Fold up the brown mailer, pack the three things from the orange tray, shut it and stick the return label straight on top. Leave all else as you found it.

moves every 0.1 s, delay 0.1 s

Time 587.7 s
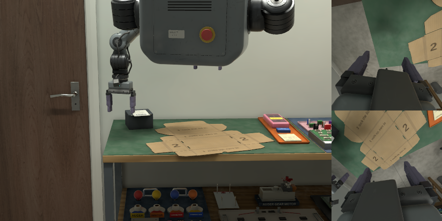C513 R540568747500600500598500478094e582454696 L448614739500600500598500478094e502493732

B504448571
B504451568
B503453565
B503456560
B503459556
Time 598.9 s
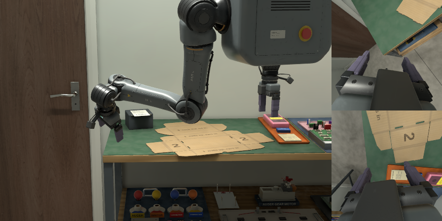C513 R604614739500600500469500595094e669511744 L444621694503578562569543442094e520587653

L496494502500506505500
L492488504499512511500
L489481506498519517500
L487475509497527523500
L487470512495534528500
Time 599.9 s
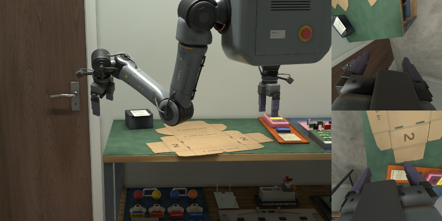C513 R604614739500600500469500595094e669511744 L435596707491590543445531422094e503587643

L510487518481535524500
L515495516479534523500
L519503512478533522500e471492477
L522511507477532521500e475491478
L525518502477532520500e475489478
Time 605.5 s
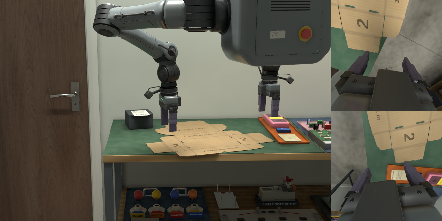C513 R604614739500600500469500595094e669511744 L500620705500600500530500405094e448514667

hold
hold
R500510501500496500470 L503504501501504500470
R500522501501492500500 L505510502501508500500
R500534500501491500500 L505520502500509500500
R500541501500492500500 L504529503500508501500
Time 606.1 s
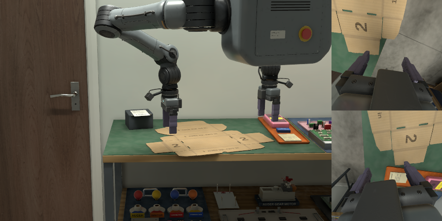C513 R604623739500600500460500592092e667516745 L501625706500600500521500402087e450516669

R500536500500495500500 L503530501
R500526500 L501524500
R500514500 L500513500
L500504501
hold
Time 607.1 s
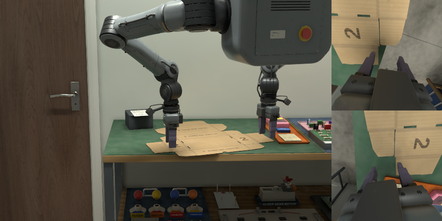C513 R604640740500600500456500590045e663525744 L502640707500600500517500401060e454525672

R500520503500500500460 L500519502500500499460e506508505
R499515501500500500470 L500515501500500499460e504505503
R499510500 L500511501500500500469
R501508499 L501508500
R500506500 L500505500
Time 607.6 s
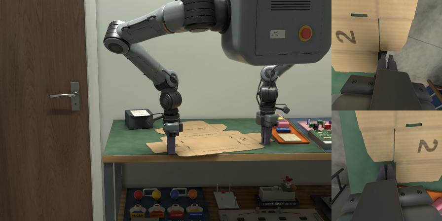C513 R604648741500600500456500590000e660529744 L502648708501600500517500401000e456529674

R499504501 L500504500
hold
hold
R494502499 L506502501
R490500497 L510500503
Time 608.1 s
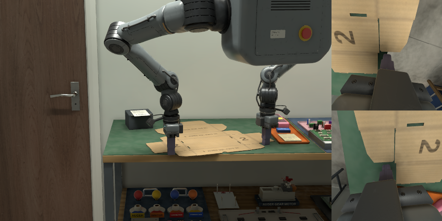C513 R604648741501600500456500590000e659530744 L502648708500600500517500402000e457530675

R489500497 L511500503
R495499498501500501500 L504499501501500500500
R495499498506503503500 L505499501507498501500
R495498497511506505500 L505498501513494502500
R495497496513508507500 L506497500515491502500
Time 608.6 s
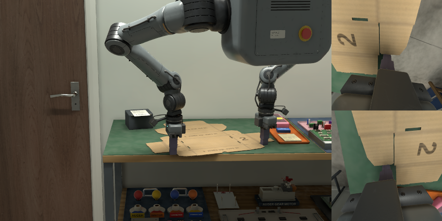C513 R602648740498600510461490591000e661531743 L504648708496600509522510403000e456531673

R494497496512510508500 L506497501515490501500
R495496497509512508500 L506496501512489499500
R495494496506512507500 L506493500509488498500e495502491
R494491497503510506500 L507491501506490497500e497499496
R493489497500507504500e502496501 L508489502503493497500
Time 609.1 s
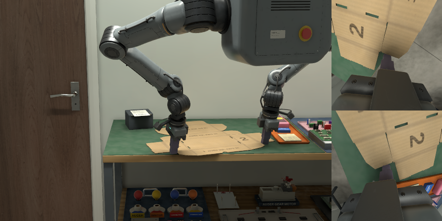C513 R602646739493596527482473594000e667534740 L504646707490596526540528413000e453532667

R490486497498504502500 L509486503499496497500
R487484496495501501500 L512484504496499496500
R482482495491498500500 L517482506492501495500
R476481493488497499500 L523481508489503494500
R470486491487495498500 L529486510489506494500
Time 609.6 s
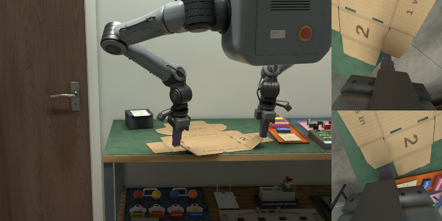C513 R597636738496599515483484597000e662529743 L509636709494599514543515411000e455528673

R468495491489492498500 L531495511490508496500
R471501491492492498500 L528501510492508497500
R472504492495494498500e467503504 L528504510495506498500
R473509492497496499500e468505502 L526509508497504499500
R475512493498497500500 L525513508498503499500
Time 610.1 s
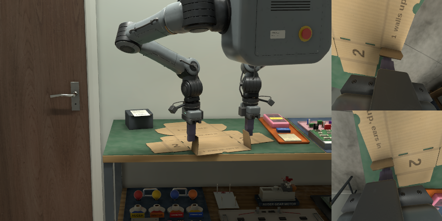C513 R581637733499600501471499596000e643531746 L525637714500600501532501405000e467531686

R479518493 L522518507e522510514
R482521493 L518520506e520512510
R490516496500500500500 L511515503e513510505
R496508498 L504509501
R499503500
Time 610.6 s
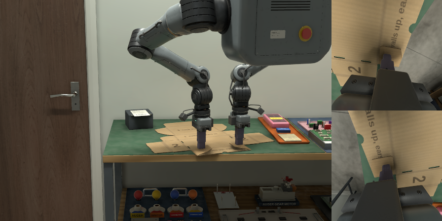C513 R573645730500600500469500595000e634536744 L533645717501600500531500405000e476536690

hold
L500500500
hold
R500499500 L500499500
R502491501 L498491500
R505481502 L495481499
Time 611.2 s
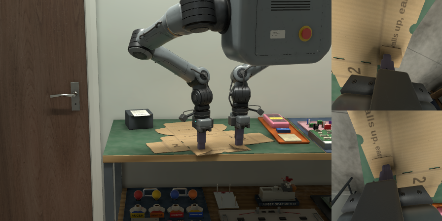C513 R573645730499600500469500595000e635536744 L533645717501600500531500405000e475535690

R513469505 L487469496500501500500
R521462508500499500500 L477462494
R526466518500497500500 L468466499500503500500
R528476528500496500500 L462475506500504500500
R520489538500496499500e519483501 L462490520499504500500e485482491
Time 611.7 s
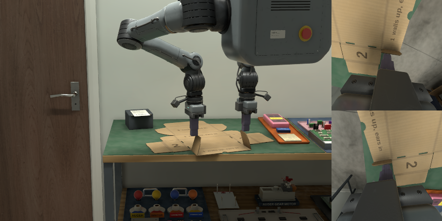C513 R583628737499600501466499594000e650524747 L521628716501600501528501404000e462524683

R509501547500496499500e503488502 L465501533499504500500
R504506553500496500500 L466505540500504500500
R505506552500496500500 L466507539500504500500
R505506551500497500500 L467507539500503501500
R504508551500497500500 L467508539501503501500
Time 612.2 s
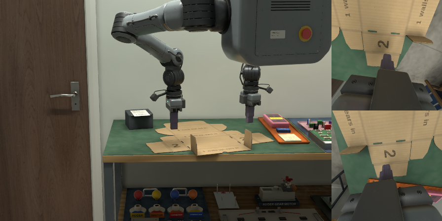C513 R589629763500600500459500591000e649521748 L501629735501600500521499402000e464521685

R502514549500497500500 L470514538501503500500
R499521544 L473521535
R499527535501499500500 L481527529
R498530523 L489530521
R498526511 L495526510
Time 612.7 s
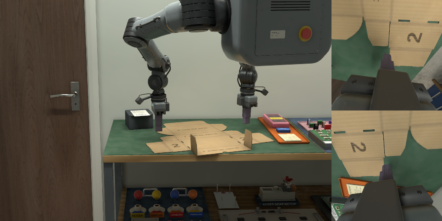C513 R589640787499600499456500590000e634530746 L487640753501600500517500402000e477530694

R499518503 L499518503
R500512500 L500512500
R500509500 L501509500
R499506500 L500506500
R498504499 L501504501
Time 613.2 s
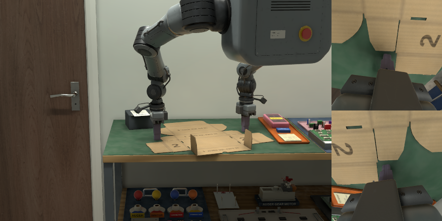C513 R588648788499600500456500590000e629535744 L487648755501600500518500402000e481535695

R495502498 L506502502
R491500497 L510500502
R493500497 L508500502
R495500498501501501500 L504499501501500500500
R495499498506503503500e516494504 L505499501506498501500e484494493
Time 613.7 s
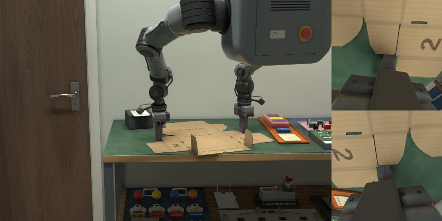C513 R586648788500600501456500590000e628535744 L488648756500600500518500402000e483535695

R495498497511505505500 L505498501512495503500e472492485
R495498496513508507500 L506498501515492502500
R494497496513510507500 L506497501515490501500
R493496496510512507500 L505496500512488499500
R491494496506512508500 L504494500509488498500
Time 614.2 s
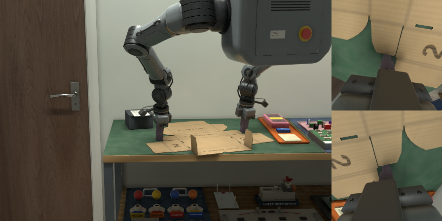C513 R587648787495597522471477593000e643533745 L488647755492597521531522407000e469533686

R489491496502510506500 L503491500506490497500
R487489495500507504500 L503489500503493496500
R483486494498503503500 L502486501499497497500
R480485493495500501500 L505485502496499497500
R475483492491499500500 L510482503492501496500
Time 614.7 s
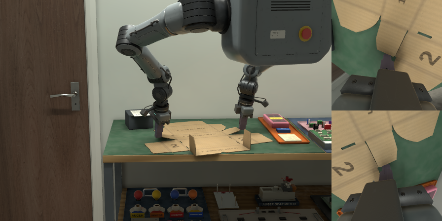C513 R584642786494597525485474595000e644532746 L488642754491597524544525414000e466531684

R470482490488497499500 L515481505489503495500
R465488488487494498500 L523486508488506495500
R463496487488492498500 L528494509489508496500
R469502488491492498500 L528500509492508497500
R472504491495493498500 L529504510495506498500e533502519
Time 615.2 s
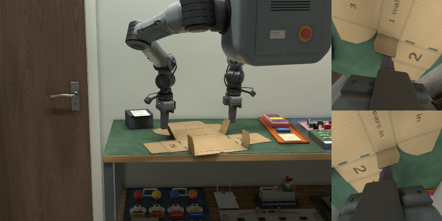C513 R568635781498600505476495597000e623530745 L497635758499600505537505407000e479529695

R473508492497495499500 L527509509497504499500e532505516
R473512492498497500500 L524513508498503500500
R477518493499498500500 L522519506
R482522494 L518520505
R489516496 L511516503
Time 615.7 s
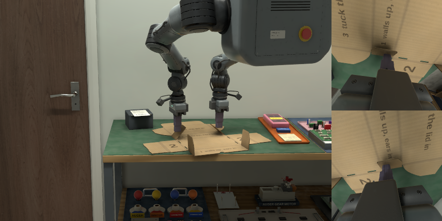C513 R555642777499600500469500595000e603537736 L511642762500600500531500405000e496535702

R495509498 L504509502
L500504501
hold
hold
hold
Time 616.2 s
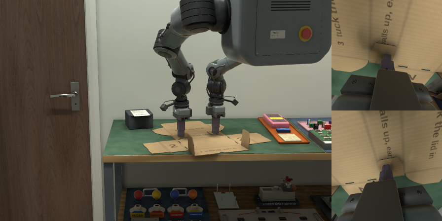C513 R553646776499600500469500595000e601538733 L513646763500600500531500405000e499536702

L500500500
R502496501 L500495500
R504488501 L500486500
R510477504 L495475499
R518466506e534474524 L485466496500501499500
R526463508500499500500 L475464491500502499500
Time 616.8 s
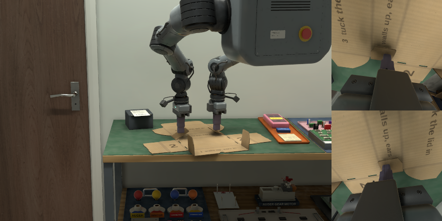C513 R556638777499600501469499595000e611531741 L511638762500600501531501405000e490530701

R534467507499497500500 L468468486500503500500
R541477502499495500500 L466478476499505500500
R545488495500494499500 L467488468499505500500e459484476
R548496490500494499500 L468496462499505500500
R548498488499495500500 L469499460500506500500
